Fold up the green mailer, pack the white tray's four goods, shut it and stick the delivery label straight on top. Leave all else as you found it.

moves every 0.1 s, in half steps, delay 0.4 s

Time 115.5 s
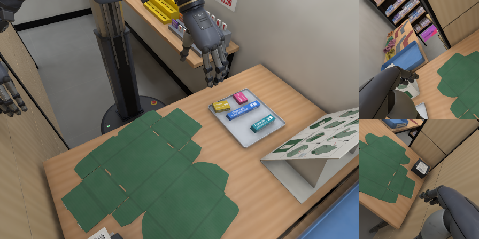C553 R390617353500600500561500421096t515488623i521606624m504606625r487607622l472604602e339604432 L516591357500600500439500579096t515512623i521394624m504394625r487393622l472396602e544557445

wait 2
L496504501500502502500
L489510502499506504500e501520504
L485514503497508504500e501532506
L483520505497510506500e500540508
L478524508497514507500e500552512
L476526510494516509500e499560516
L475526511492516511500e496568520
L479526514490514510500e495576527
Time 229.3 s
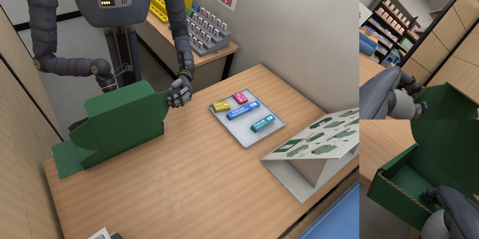C553 R451682387505600492553491416096t516488623i521605624m504609625r488607622l472603603e362654438 L496643381426505433436528572012t514467624i520440626m503441625r488445622l473444610e508657509

L532504519502514498500t500506501i500499501m500495501r500491500l500491500
L528512499509512494500t500509500i500494500m500492500r500490500l500491500
Rm502487503 L524518477517508491500t500507500i500494500m500493500l500493500
L524520463520506488500
L525520459522504486500
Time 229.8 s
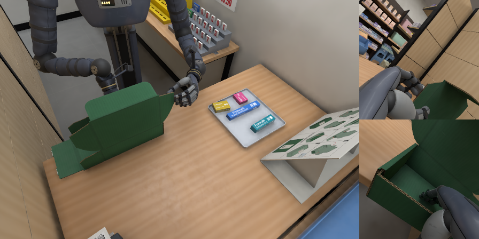C553 R451682386505600492553491416096t516488623i521605624m504609625r488607622l472603603e362654438 L503643387418506443447530579032t515476624i521428625m504430625r488430622l473428609e513655510

Rm503486503 L525516457522504486500e589460462
L524514453522504486500t500503500i500497500m500497500r500497500l500497500e581458455
L523512445519502480500
L514508441513502479500m500498500r500498500
Rm502486503 L485506452507504484500
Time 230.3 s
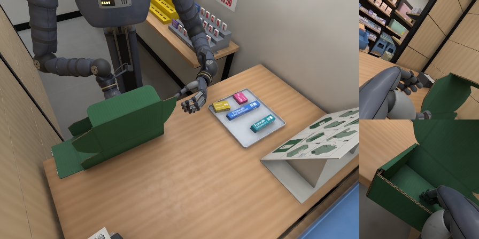C553 R451682386505600492553491416096t516488623i521605624m504608625r488607622l472603603e362654438 L509648380416523451455521587047t515484624i521422625m504422625r488421622l473420609e534648502

Rm502485503 L459506473505506491500
L448504507501506496500
L449502533500504500500t500499500r500501500l500501500
Rm502485504 L446506538502506500500i500501500m500501500
L441506525502510498500t501499500i500503500m500503500r500503500l500502500
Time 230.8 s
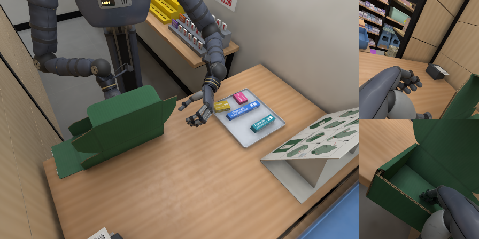C553 R451682386505600492553491416096t516488623i521605624m504608625r488607622l472603603e362654438 L511651368419540458461516590052t515487624i521419625m504419625r487419622l473417609e544642490

L436500505502512502500t502497500m500501500r500502500
L435494489507512507500t502493500i500505500m500502500r500505500l500505500
L444490471516510509500t503487498i500508499m500504499
Rm503484503 L456490459524508512500t503487498i500508499m500505499r500505500l499506500
L472492456524506512500t503485497i499509498m500505499r500504500
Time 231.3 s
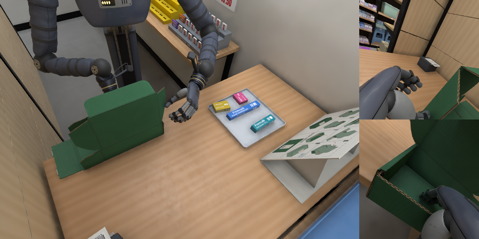C553 R451682386505600492553491416096t516488623i521605624m504607625r488607622l472603603e362654438 L495652375417543464468516593046t513482624i521421625m504421625r488421622l473418609e541644492

L483496460520504509500t503493499i500505499m500502500l500503500
L490500467513504506500t502496500i500505500m500503501r500505500l500504500
L495502472511504502500t501496500i500505500m500504500r500505500l500505500
Rm502484502 L496502476509504503500t501494499i500506500m500505500
L498502478508504501500t501491498i500506499m500505499r500504500l500504500
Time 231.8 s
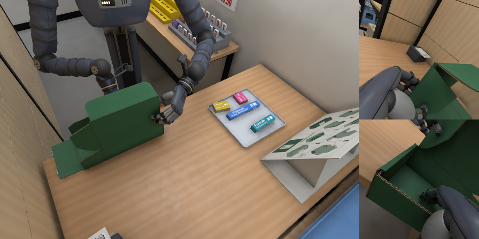C553 R451682386505600492553491416096t516488623i521605624m504607625r488607622l472603603e362654438 L483649368411540477475499597027t513470622i521429624m504426624r488427622l472425609e537646480

L500504480506502499500t501490498i500506499m500504500l500503500
L501504482504502499500t501490497i500506498m500504499r500504500l500503500
Rm502484503 L501504482504502499500t500494498i500504499r500503500l500503500
L501504484504502499500t500497499i500503500m500502500r500503500l500503500
L500504488t500494499i500503500
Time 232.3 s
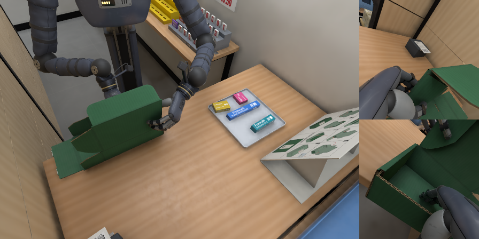C553 R451682386505600492553491416096t516488623i521605624m504607625r488607622l472603603e362654438 L482649361409539485479487597014t515464622i521436624m504433624r488434622l472432609e536644469

Rm502483503 Lt500491497i500504499m500502500
Lt500489496
Lt500487496i500505499m500503500r500502500l500502500
Lt500488496
Rm503482503 Li500506499m500502500l500502500
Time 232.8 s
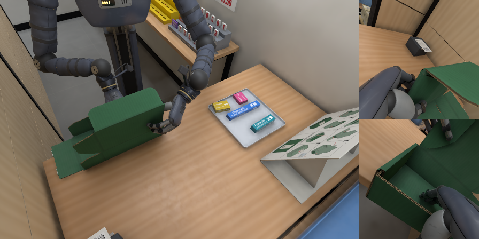C553 R451682386505600492553491416096t516488623i521605624m504607625r488607622l472603603e362654438 L482650359409540488480485597010t515463622i521440624m504436624r488438622l472436609e536643465

Lt500489497r500502500l500502500
Lt500492498i500505499
Lt499494498i500503499m500499500
Lt499496499i500502500
L496502501500500498500t500499500i500501500m500500501
L495502505t500500499i500499500m500499500r500498500l500499500
Rm502482503 L495502509498500498500t500501500i500497500m500498500r500497500l500497500
L500502510497500496500t500502500i500496500m500496500r500495500l500495500
